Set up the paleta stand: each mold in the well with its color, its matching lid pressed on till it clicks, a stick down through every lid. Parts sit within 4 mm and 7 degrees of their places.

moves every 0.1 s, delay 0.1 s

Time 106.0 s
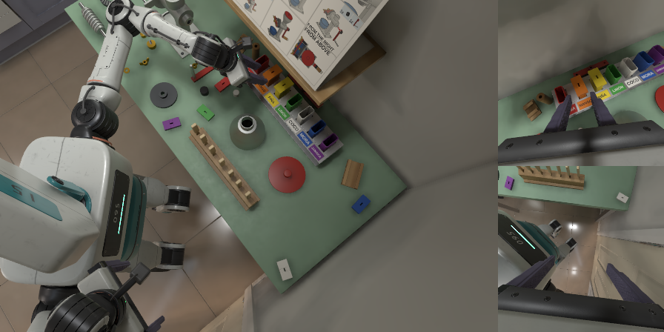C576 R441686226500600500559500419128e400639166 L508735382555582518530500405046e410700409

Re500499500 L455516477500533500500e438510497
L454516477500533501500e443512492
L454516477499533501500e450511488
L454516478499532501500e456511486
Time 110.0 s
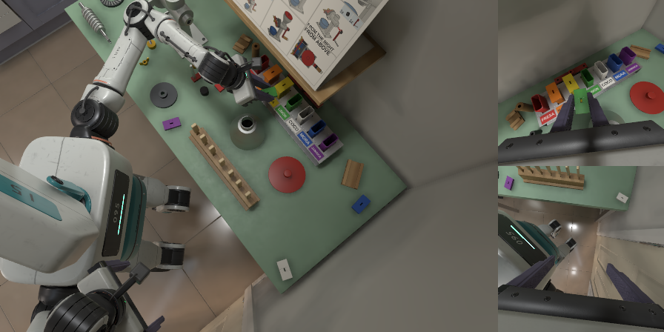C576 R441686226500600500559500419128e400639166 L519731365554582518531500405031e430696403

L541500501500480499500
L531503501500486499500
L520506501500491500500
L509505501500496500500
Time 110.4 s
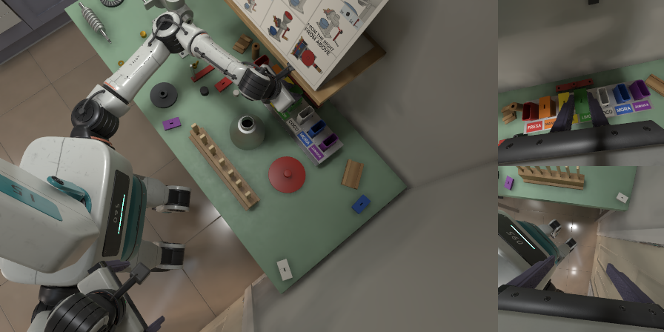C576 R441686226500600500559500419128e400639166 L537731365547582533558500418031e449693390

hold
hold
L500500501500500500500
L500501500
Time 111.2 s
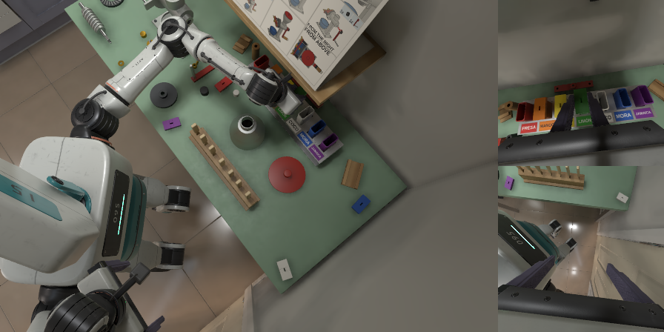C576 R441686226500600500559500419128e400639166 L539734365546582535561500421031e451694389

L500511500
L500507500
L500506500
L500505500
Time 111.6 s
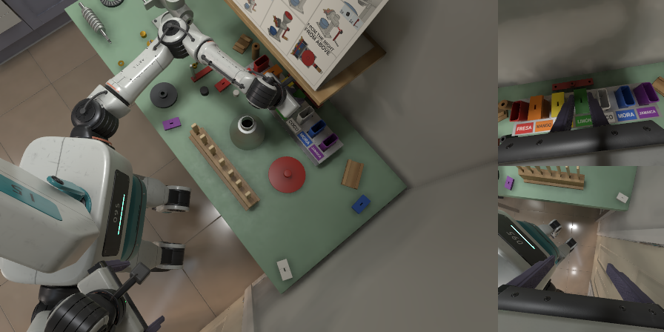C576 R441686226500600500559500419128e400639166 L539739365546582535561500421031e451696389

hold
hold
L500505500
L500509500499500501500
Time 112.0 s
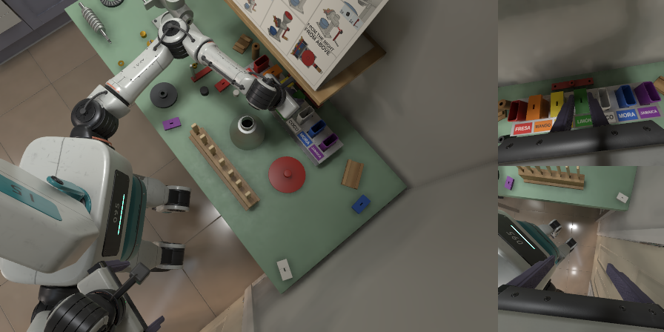C576 R441686226500600500559500419128e400639166 L539739365546582535561500421031e451696389

L499512500498500502500
L499515500498500503500
L499516500
L500518500498500504500
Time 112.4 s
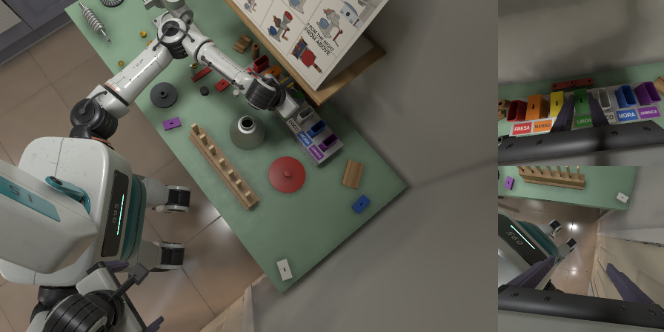C576 R441686226500600500559500419128e400639166 L539740365546582535561499421031e451697389

hold
L499518500
hold
hold
L499510500500500502500
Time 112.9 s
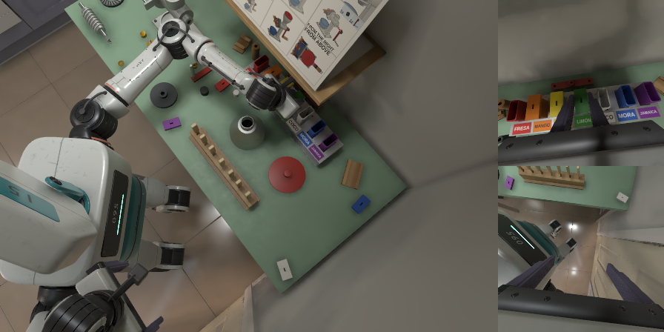C576 R440686226500600500559500419128e400639166 L539740365546582535561499421031e451697389

L499503500501500500515
L499501501
hold
hold
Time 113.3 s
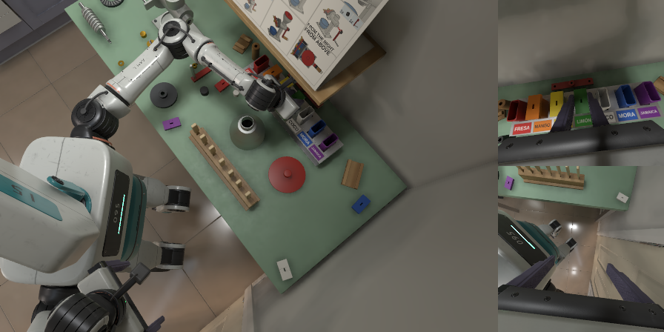C576 R441686226500600500559500419128e400639166 L539740365546581535561500421031e451697389

hold
L501500500
L501498500
L500490499
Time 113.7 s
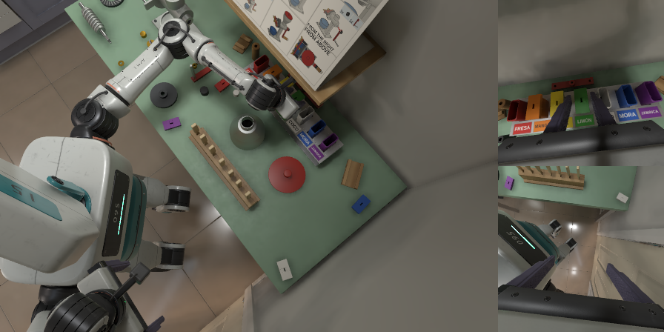C576 R441686226500600500559500419128e400639167 L539740365546582535561500421046e451697389

L500482497500501500500e501490498
L499482484500504500500
L499487469500507500500
L499494455500511500500
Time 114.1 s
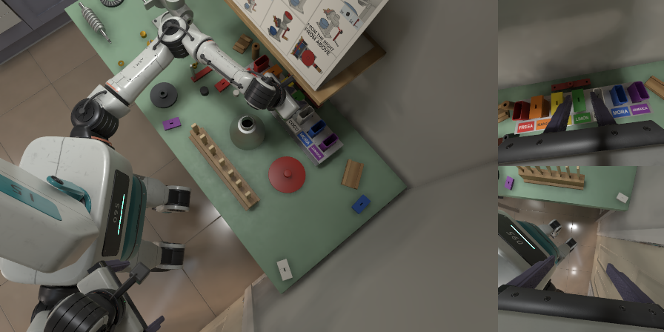C576 R441686226500600500559500419128e400639167 L538734360547582533558500418046e452694388

L498499448500514500506
L497502444500516500500e511497488
L497504443500519500500
L498505443500522500500
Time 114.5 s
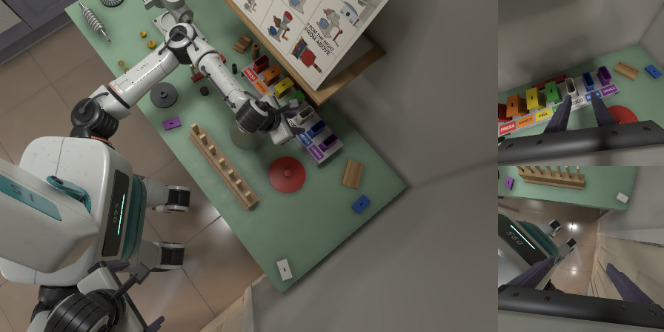C576 R441686226500600500559500419128e400639166 L537733334554581520534500406046e458693381

L498507443500524501500
L497508442499526501500
L497508442499529500500e506503492
L496508442500532500500
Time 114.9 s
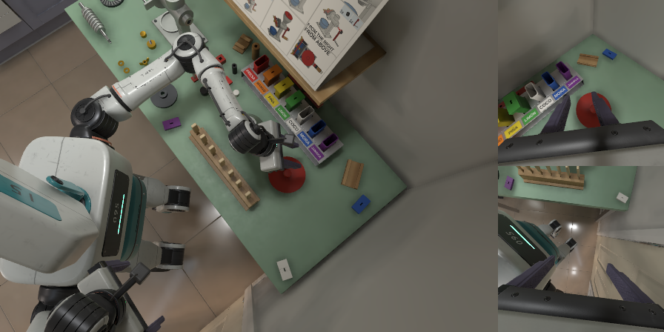C576 R441686226500600500559500419128e400639166 L536736312557582501501500400052e462694377

L495508442500533500500
L495509442499532500500
L495509443499531500500
L494509443500529500500e513506477
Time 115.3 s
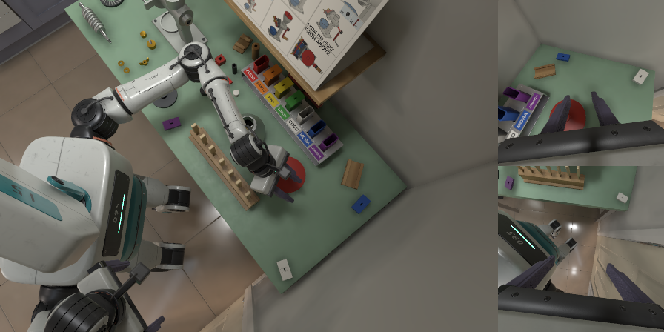C576 R441686226500600500559500419128e400639167 L534740287551582474454500411052e466697371

L494509443500527500500e513505473
L495509444499525500500e513505470
L495510445499523500500
L495509446500521499500
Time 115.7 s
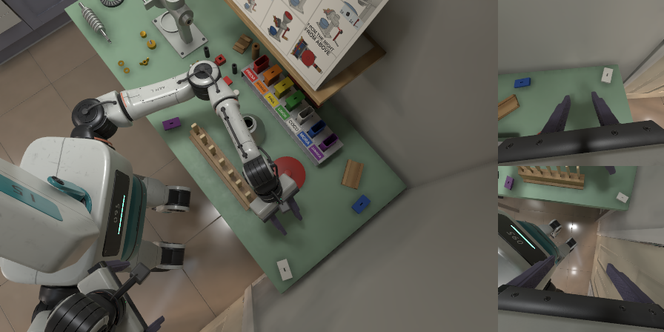C576 R441686226500600500559500419128e400639167 L531744259534582454420500439052e473700355

L495510446500519499500
L496510449500518499500
L496511454500516500500
L497510466500511500500
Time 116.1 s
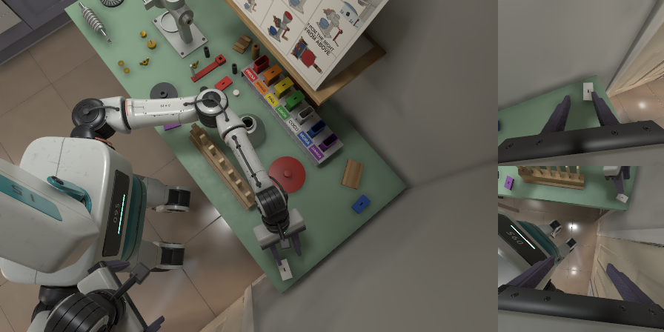C576 R441686226500600500559500419128e400639167 L529748239522582448408500461052e476703341

L498509478499506499500
L499505490499503499500
hold
hold
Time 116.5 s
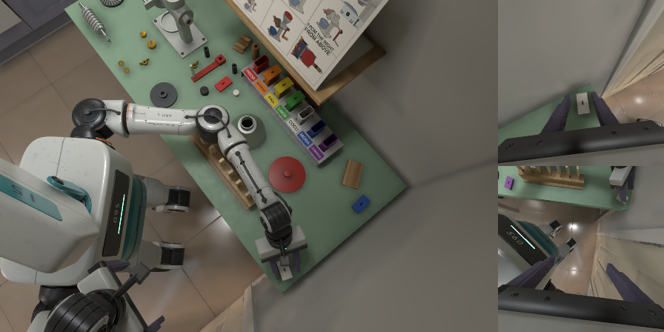C576 R441686226500600500559500419128e400639167 L528752231517582445405500469052e476706330

L501513499500500500500
L500525498500501500500e499510499
L500526499e499510500
L500519500
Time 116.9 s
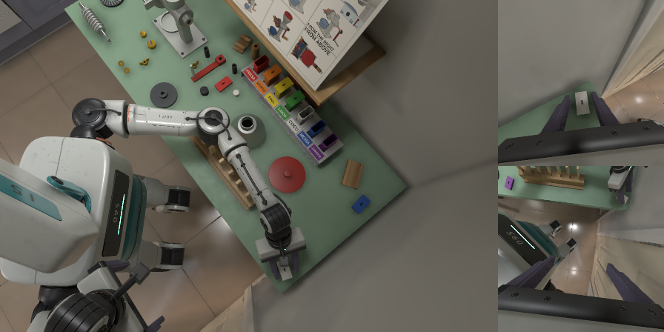C576 R441686226500600500559500419128e400639166 L528758230517582445404500470052e476708330

L500512501
L500505500500500500470
hold
hold
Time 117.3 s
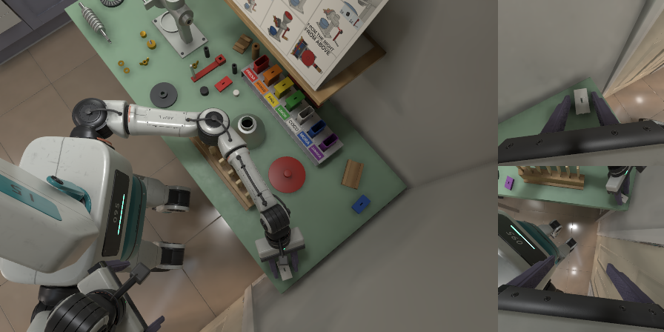C576 R441686226500600500559500419128e400639166 L528763230517582445405500470052e475711330

hold
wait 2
L500499501
L501492504500498500500
L502485510500494500500
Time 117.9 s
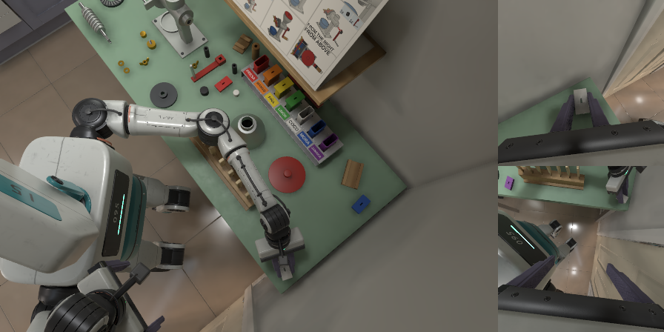C576 R441686226500600500559500419128e400639166 L528762230517582445405500470031e476711330

L505482526500484500500
L509483542500475500500
L510484551500471500500e496484540
L510486553500471501500e495483534
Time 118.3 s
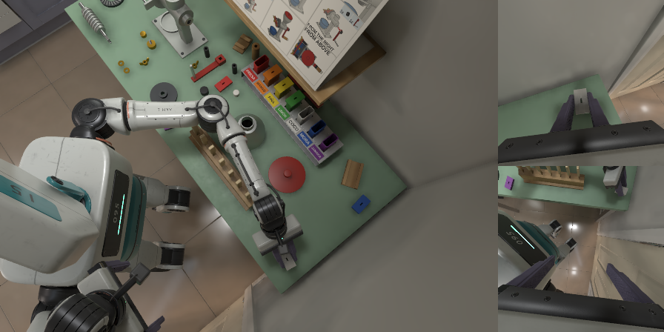C576 R441686226500600500559500419128e400639166 L531754244532582452417500445031e475705345

L510487554500471501500e493486532
L509488555500472501500e492489529
L509487555500475501500e491490527
L509486554501477500500e491491524
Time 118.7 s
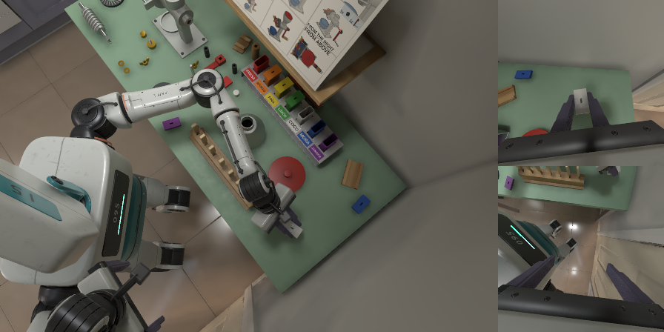C576 R441686226500600500559500419128e400639166 L534749265547582467443500418031e473701356

L508486554501478500500e491491521
L508486554500479500500e490491521
L507486555500479501500e490491519
L507485554500479501500e490490517
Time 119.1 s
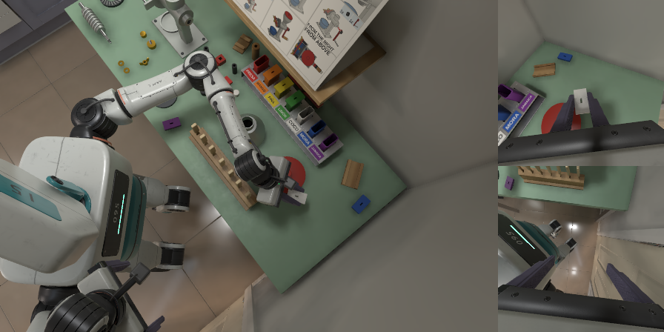C576 R441686226500600500559500419128e400639166 L539742292556582487477500403031e467696368

L507486554501478500500
L507487555501478500500
L507488555500478500500
L508489555500477500500
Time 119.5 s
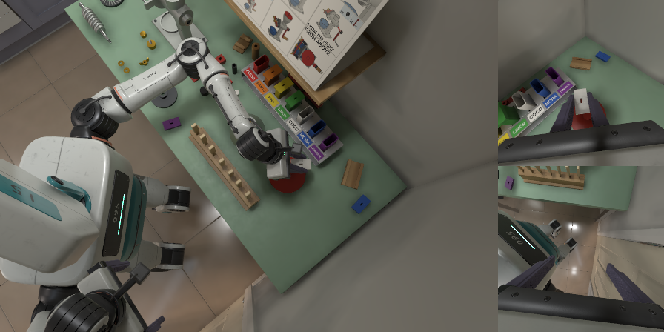C576 R441686226500600500559500419128e400639166 L541737313557582504506500400031e464693373

L508490555501477500500e495493506
L507491554501478500500e495494506
L507493553500478500500e496497505
L507495549500480500500e497497503
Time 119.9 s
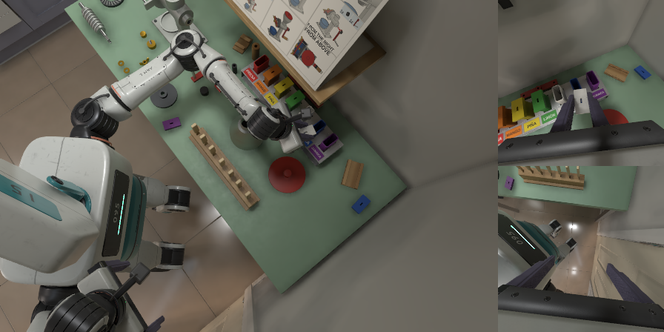C576 R441686226500600500559500419128e400639166 L545733337552582523539500408031e461691377

L505498537501485500500
L503501523501490499500
L502502511
L500502504500499500500
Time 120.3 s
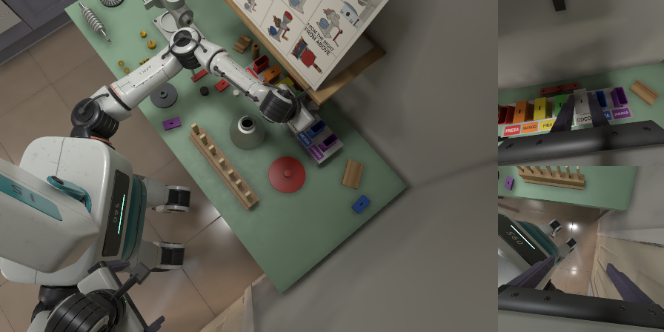C576 R441686226500600500559500419128e400639166 L547731353546582534560500420031e461691378

L500500500
hold
L500500499
L499504499
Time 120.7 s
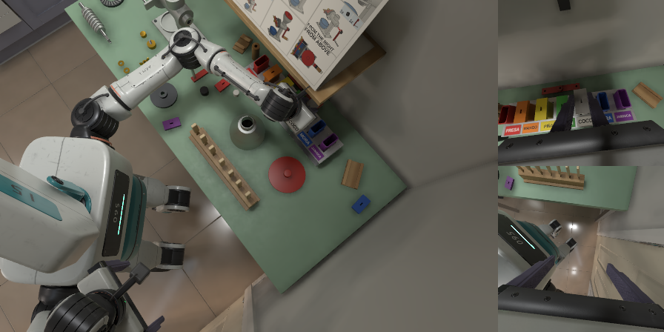C576 R441686226500600500559500419128e400639166 L547732354546582535561500421031e461691378

L499509500500501500500
L500513500
L500514500
L500512500
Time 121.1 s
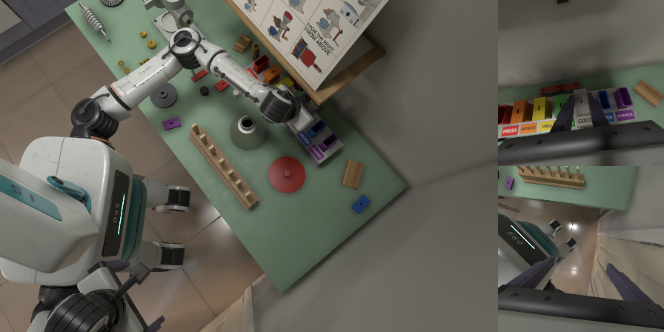C576 R441686226500600500559500419128e400639166 L547735354546582535560500420031e460693379

L500508500
L500505500
L500504500
L500503500
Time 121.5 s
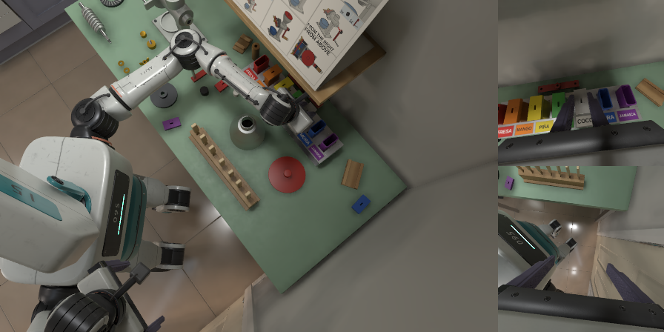C576 R441686226500600500559500419128e400639166 L547739354546582535560500420031e460695379

hold
hold
L500505500500500501500
L500508500499500502500
L500512500
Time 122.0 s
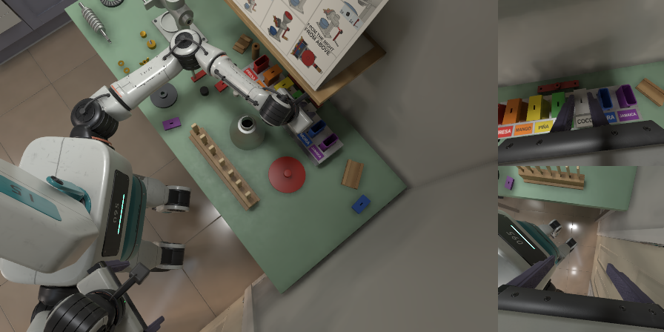C576 R441686226500600500559500419128e400639166 L547740354546582535560500420031e460695379

L500515500498500503500
L499517500
L499518500
hold
hold
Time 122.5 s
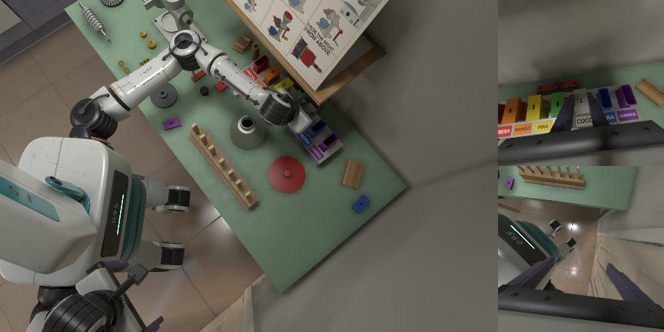C576 R440686226500600500559500419128e400639166 L547740354546582534560499420031e460695379

L500510500500500502500
L500503500501500500515
L500501500
L500501501
hold
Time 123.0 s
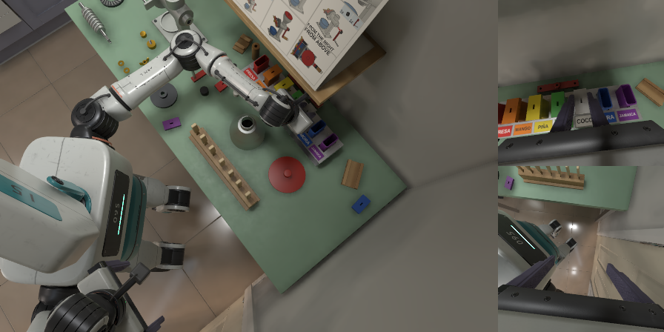C576 R441686226500600500559500419128e400639166 L547740354546582535560500420037e460695379

L500498500
L500490500e500491499
L498481501
L486481506
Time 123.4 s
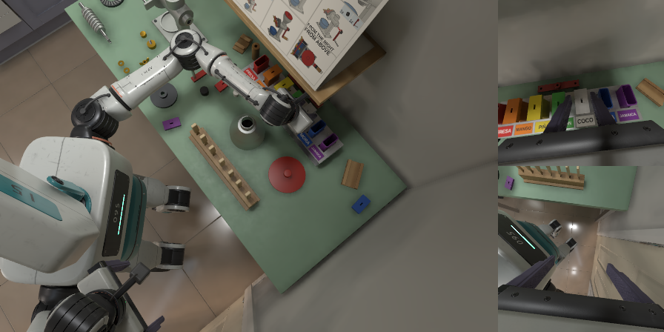C576 R441686226500600500559500419128e400639166 L547738354546582535560500420046e460694379

L473486513
L463491521
L456495525500499500506
L452498525
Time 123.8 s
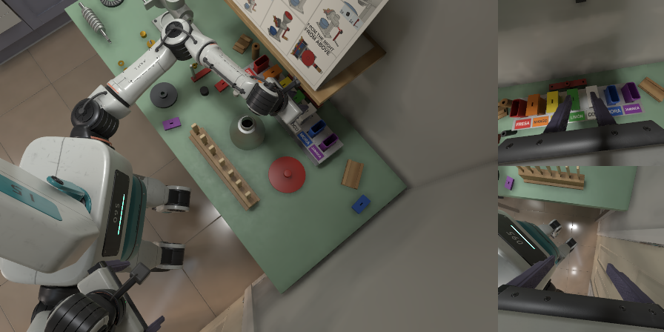C576 R441686226500600500559500419128e400639166 L537732360546582535560500420046e453692387

L452501525500499501500
L452506524e458504526
L452511523500498501500
L453515523500498501500
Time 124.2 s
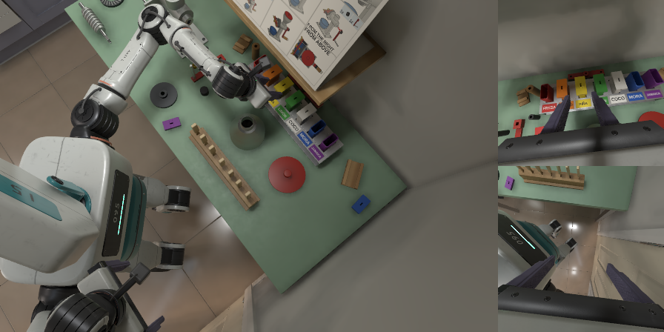C576 R441686226500600500559500419128e400639166 L514733372546581535561499421052e431695403

L454519523500498501500
L455521523500498501500
L456522523500498501500
L459523522500498501500
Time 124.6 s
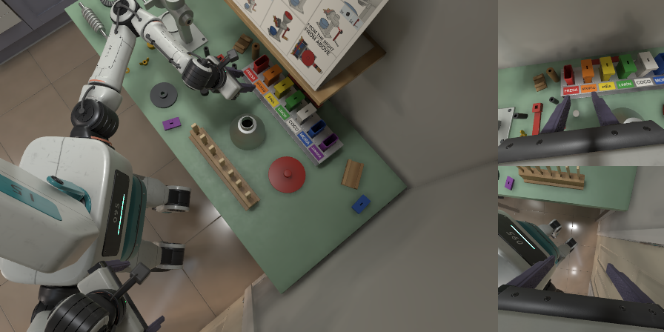C576 R441686226500600500559500419128e400639166 L494741382545581537563500423052e408700409

L463523521500498501500
L474520515
L485516508
L493509504500499501500
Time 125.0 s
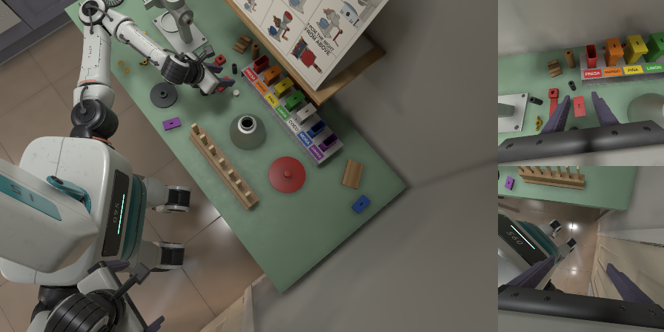C576 R441686226500600500559500419128e400639166 L481749389544581538565500424052e392701410

hold
hold
hold
Re501500500 L501513500e499503500
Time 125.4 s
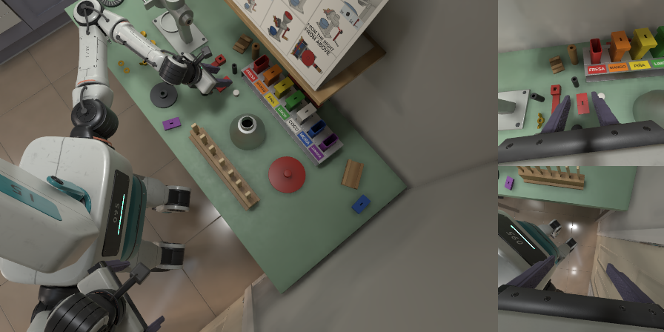C576 R441686226500600500559500419128e400639166 L479751391543582538565501424052e390701409

L501525501
L501526501
L500520500
L500512500
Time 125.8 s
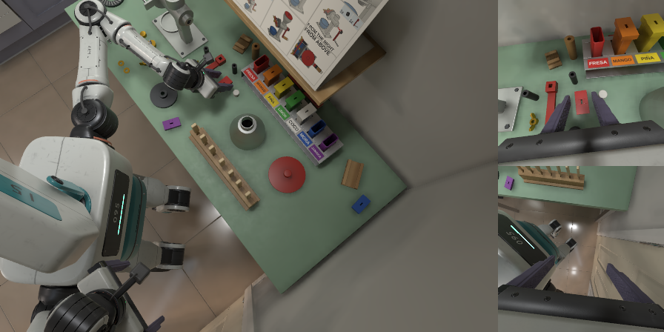C576 R441686226500600500559500419128e400639166 L479760391543582538566501424052e390702410

hold
L500501500499499500500
L500500500499499500470
L500500500500500500500
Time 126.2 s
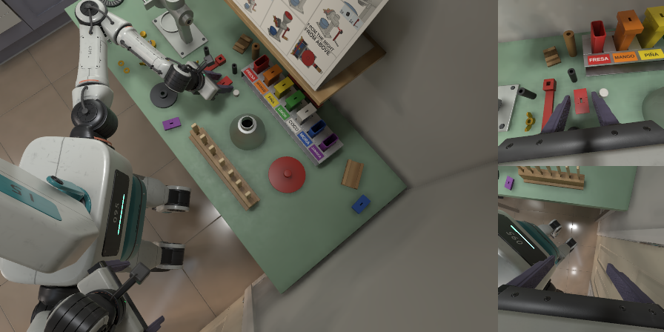C576 R441686226500600500559500419128e400639166 L479763391543582538566500425052e390701410

hold
hold
hold
hold
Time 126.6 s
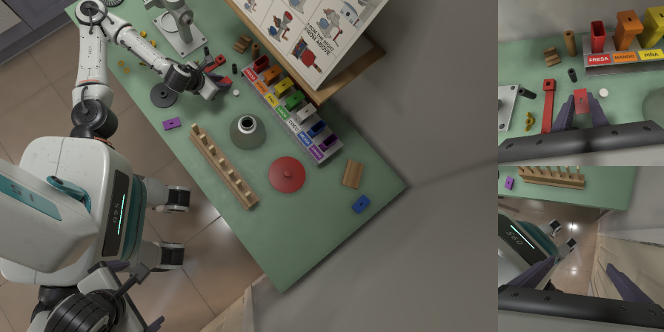C576 R441686226500600500559500419128e400639166 L479763391543582538566500425031e390701410

L500497500
L500486500
L502473501500501500500
L507462503500502500500
L512456505500503500500
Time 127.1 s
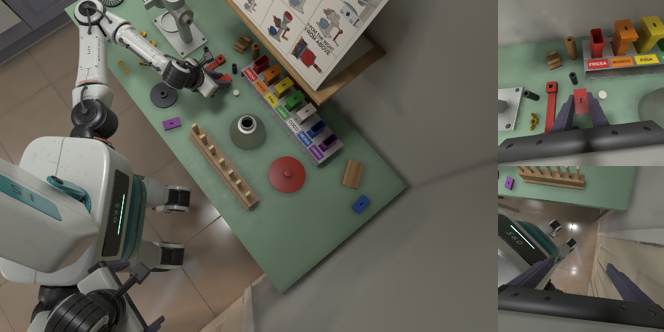C576 R441686226500600500559500419128e400639166 L480756391543582537565500424031e390701409

L521457508500504500500
L529461511500503500500
L537470513
L542479513
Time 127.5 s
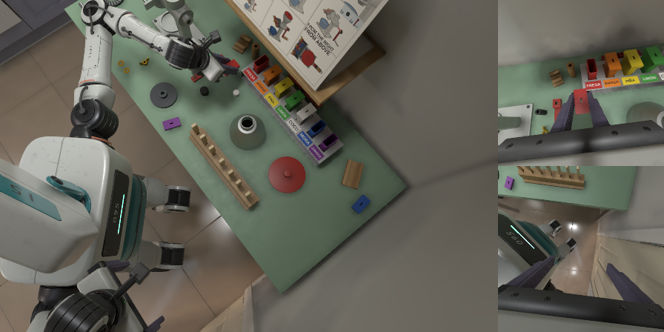C576 R441686226500600500559500419128e400639166 L490736395545583534561500421031e401700410

L544487512
L541492510
L532497507501501499500
L521501504
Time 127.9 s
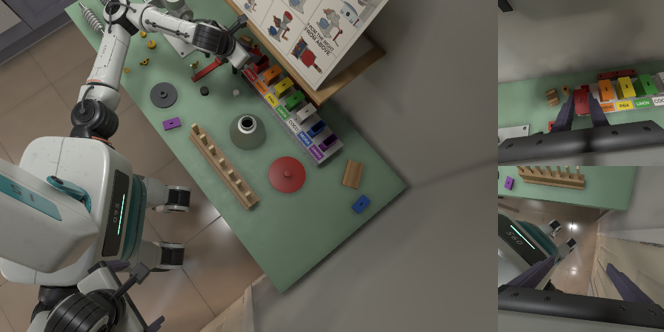C576 R441686226500600500559500419128e400639166 L508731399544583534561500421031e416698408

L510503503
L502502501501500499500
hold
hold
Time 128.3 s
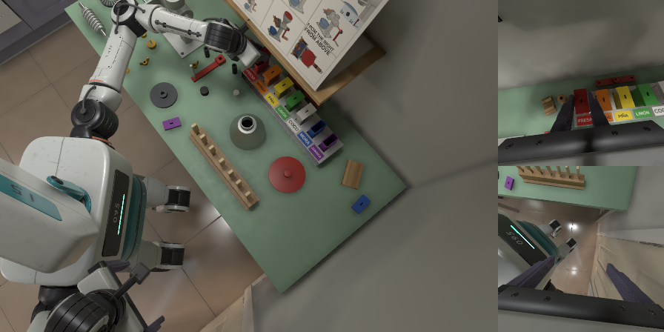C576 R441686226500600500559500419128e400639166 L512732400545582535561500421031e417699408

L500504500
L500509499
L500512499
L500513500
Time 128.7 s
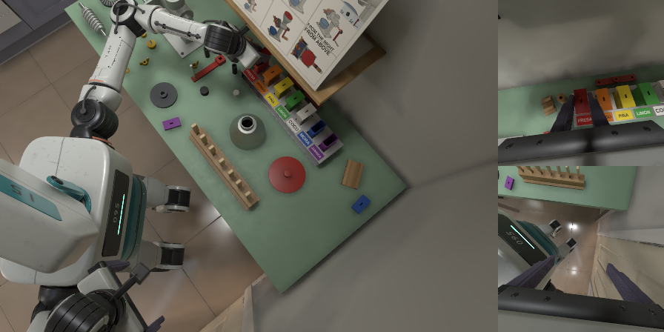C576 R441686226500600500559500419128e400639166 L512734400545582535561500421031e417699408

L500511500
L500508500
L500506499
L500505500
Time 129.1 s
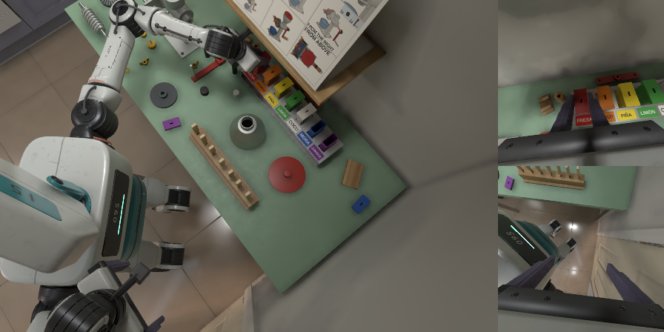C576 R441686226500600500559500419128e400639166 L512738400546582535561500421031e416699408

hold
hold
L500497500
L500489500
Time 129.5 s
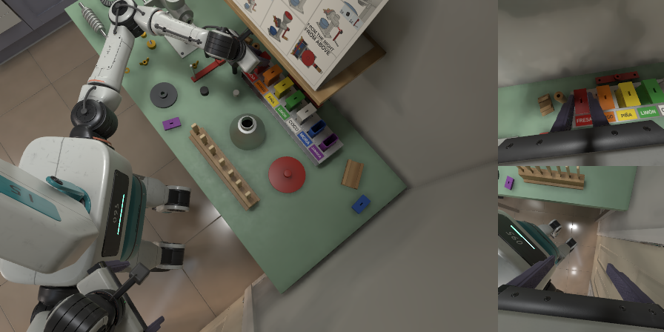C576 R441686226500600500559500419128e400639166 L512739400546582535561500421031e415699408

L500481500
L500480500
L500489500
hold
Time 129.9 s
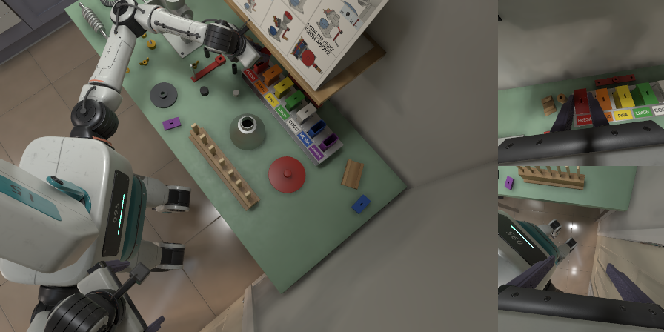C576 R441686226500600500559500419128e400639166 L512731400546582535561500421031e417699408

hold
L500501500
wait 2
L500504500
L500509500
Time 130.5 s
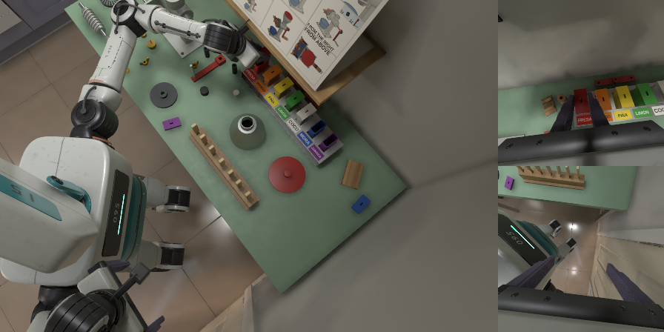C576 R441686226500600500559500419128e400639166 L512732400546582535561500421031e417699408

L500512501
L500513501
L500511500
L500508499
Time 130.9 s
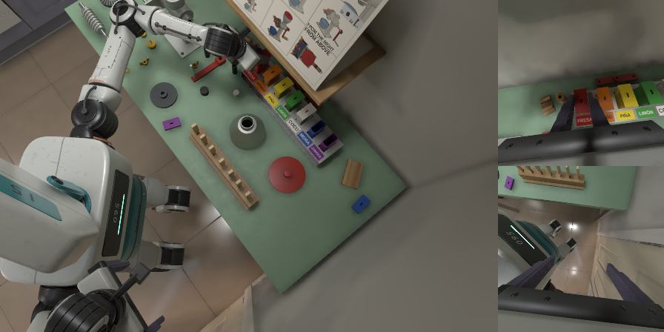C576 R441686226500600500559500419128e400639166 L512737400545582535561500421031e416700408

L500506499
L500505500
hold
hold
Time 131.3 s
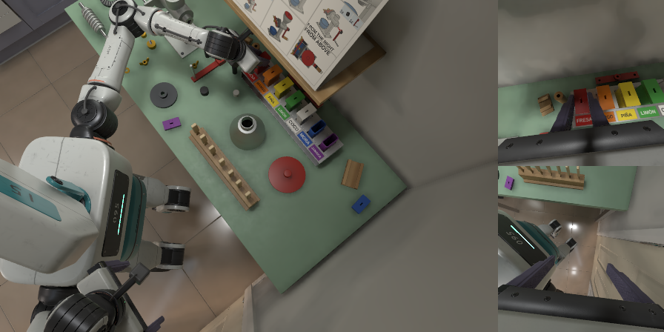C576 R441686226500600500559500419128e400639166 L512739400546582535561500421031e415700408

L500497500
L500489500
L500481501
L500480500
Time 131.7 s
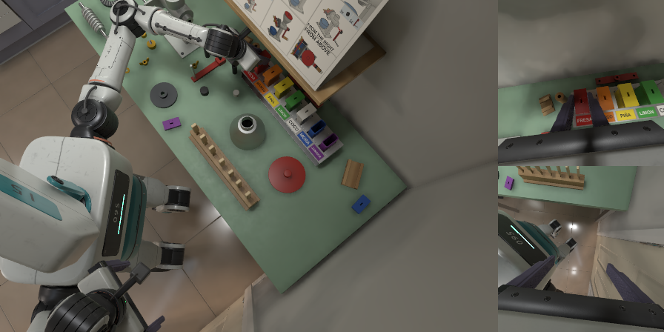C576 R441686226500600500559500419128e400639166 L512736400545582535561500421031e416699408

L500489500
L500498500
hold
hold
hold
